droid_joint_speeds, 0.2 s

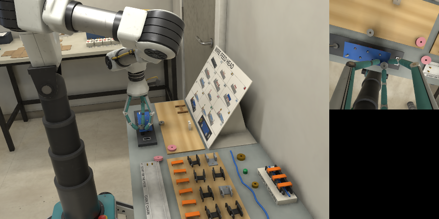R joints 83 27 -128 134 54 -67 -138, 314 -33 59, 0 0 -100, -27 -96 0, 30, tips 0 -21 199, 19 11 200, -19 11 200. Torso joints 484. Camera 279 -1098 715, 11 87 -49, 99 -15 -5

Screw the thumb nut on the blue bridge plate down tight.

[-0.07, 0.04, 0.07, 0.01, -0.01, -0.07, 0.34, 0.88, 0.000, 0.023, 0.000, -0.025, -0.015, 0.000, 0.023, -0.016, 0.000, 0.000]
